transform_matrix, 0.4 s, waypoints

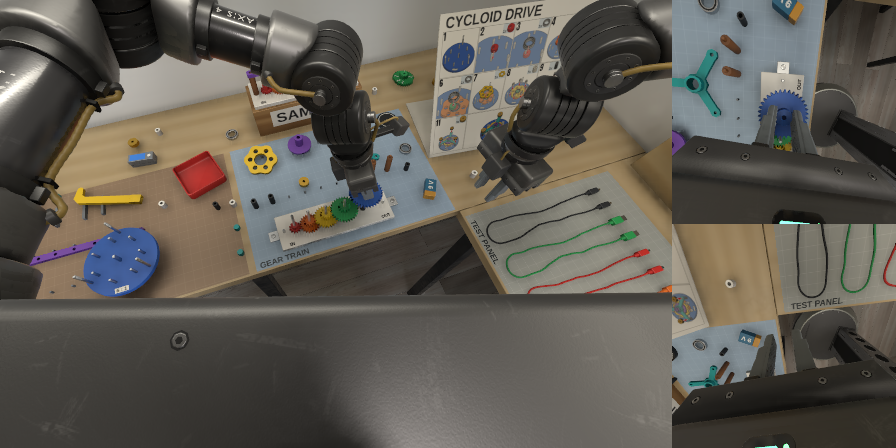R 420 -300 121, 0 0 -100, -92 -40 0, 24. L 437 -66 101, 4 -25 -97, -99 -16 1, 20. Base. Camera 111 -1 631, 42 0 -91, -1 -100 0
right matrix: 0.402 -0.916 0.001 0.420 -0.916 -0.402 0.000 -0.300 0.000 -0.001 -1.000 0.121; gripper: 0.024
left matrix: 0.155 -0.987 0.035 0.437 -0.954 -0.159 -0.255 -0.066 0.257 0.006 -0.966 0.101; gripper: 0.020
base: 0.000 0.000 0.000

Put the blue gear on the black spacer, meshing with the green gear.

right matrix: 0.402 -0.916 0.001 0.420 -0.916 -0.402 0.000 -0.301 0.001 -0.001 -1.000 0.120
left matrix: 0.155 -0.987 0.035 0.437 -0.954 -0.159 -0.255 -0.066 0.257 0.006 -0.966 0.091; gripper: 0.000
base: 0.000 0.000 -0.001
